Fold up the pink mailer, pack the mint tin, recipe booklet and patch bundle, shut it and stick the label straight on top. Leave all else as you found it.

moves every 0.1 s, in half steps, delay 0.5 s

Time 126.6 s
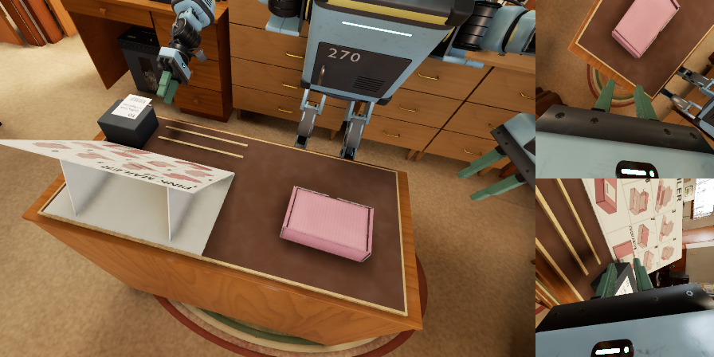C553 R427623415478537410487407465030e468572529 L598590320475597507483488598034e675543360

R500500498500500500500
R500500500
hold
hold
B494495500
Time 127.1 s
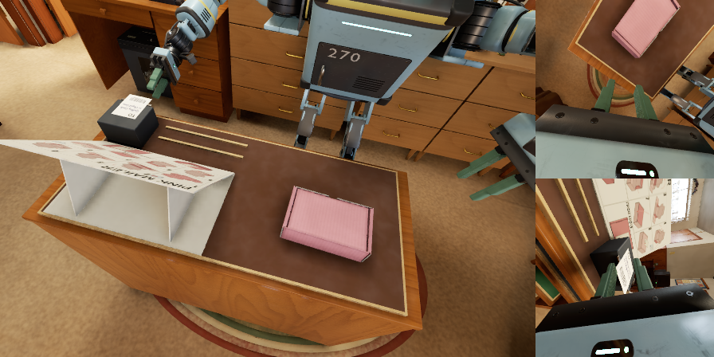C553 R418628424476526407493403475030e473580531 L597590320475597507483488598034e675543360

B483487500
B474480500
B471477500
B475480500
B486489500
hold
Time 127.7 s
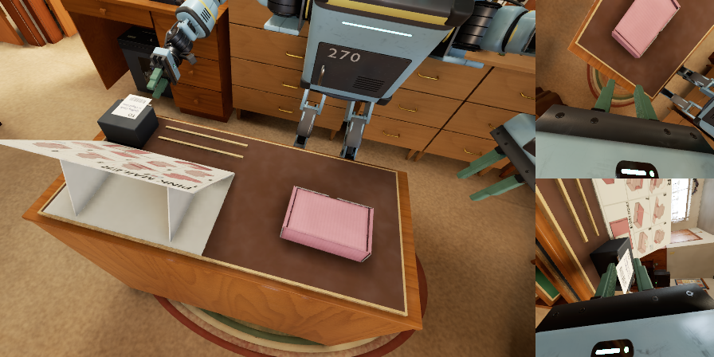C553 R418627425476526407494404475030e471580535 L597591321475597507483488598034e674543363

hold
hold
hold
hold
hold
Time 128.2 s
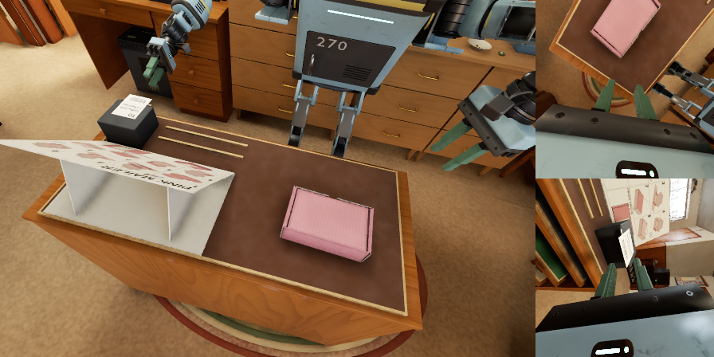C553 R411628440476526406493403475030e466580547 L590590336475597507483489598034e669543375

hold
R491506475
R480514454
R478518446
R483516450
